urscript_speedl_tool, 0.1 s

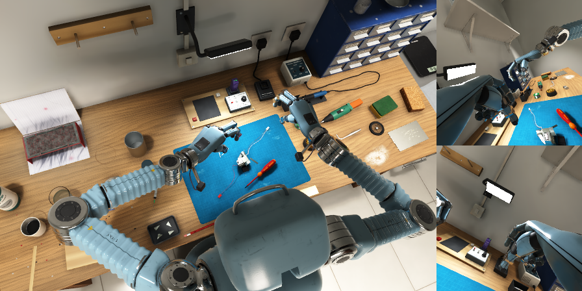R 298 1004 522, -29 92 26, -31 -34 89, 44, tips 16 59 127, 25 119 127, 7 119 127, -9 63 71, -20 61 62. L 119 1029 411, 45 89 11, -56 38 -74, 39, tips 16 -61 127, 26 -116 127, 6 -117 127, -9 -63 72, -20 -61 63. Camera 1187, 7 93 36, 100 -8 0

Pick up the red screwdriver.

speedl(in_tool([0.056, -0.171, 0.097, 0.58, 0.09, -0.46]), a=5) # right
rq_move(151) # right
set_thumb([0.000, 0.000, 0.000]) # right
set_index([0.000, 0.000, 0.000]) # right
set_middle([0.000, 0.000, 0.000]) # right
set_ring([0.000, 0.000, 0.000]) # right
set_little([0.000, 0.000, 0.000]) # right
speedl(in_tool([0.063, 0.028, 0.115, -0.24, -0.23, 0.70]), a=5) # left
rq_move(163) # left
set_thumb([0.000, 0.000, 0.000]) # left
set_index([0.000, 0.000, 0.000]) # left
set_middle([0.000, 0.000, 0.000]) # left
set_ring([0.000, 0.000, 0.000]) # left
set_little([0.000, 0.000, 0.000]) # left
